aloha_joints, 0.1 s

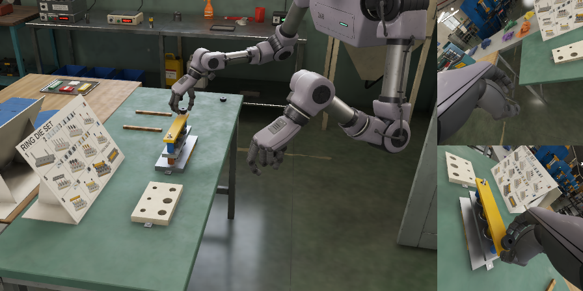R joints -8 34 99 37 -53 -10, 440 -432 157, 0 -3 -100, 97 22 -1, 39, tips 15 20 124, 23 74 125, 5 74 125, -11 40 66, -27 38 59. L joints -1 13 129 11 -91 8, 438 310 313, 0 0 -100, -100 0 0, 36, tips 15 -21 124, 23 -72 125, 5 -72 126, -11 -40 66, -27 -37 59. Torso joints 673. Base. Camera 873 1113 869, -31 -82 -48, -94 35 2
[-0.010, 0.235, 2.251, 0.184, -1.586, 0.147, 0.38, 0.015, -0.021, 0.124, 0.023, -0.072, 0.125, 0.005, -0.072, 0.126, -0.011, -0.040, 0.066, -0.027, -0.037, 0.059, -0.146, 0.585, 1.730, 0.654, -0.923, -0.172, 0.41, 0.015, 0.020, 0.124, 0.023, 0.074, 0.125, 0.005, 0.074, 0.125, -0.011, 0.040, 0.066, -0.027, 0.038, 0.059, 0.673, 0.000, 0.000, 0.000]

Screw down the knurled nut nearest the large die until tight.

[-0.010, 0.236, 2.251, 0.184, -1.586, 0.148, 0.38, 0.015, -0.021, 0.124, 0.023, -0.072, 0.125, 0.005, -0.072, 0.126, -0.011, -0.040, 0.066, -0.027, -0.037, 0.059, -0.035, 0.681, 1.599, 1.119, -1.075, -0.804, 0.41, 0.015, 0.019, 0.124, 0.023, 0.074, 0.125, 0.005, 0.074, 0.125, -0.012, 0.040, 0.066, -0.027, 0.038, 0.059, 0.673, 0.000, 0.000, 0.000]
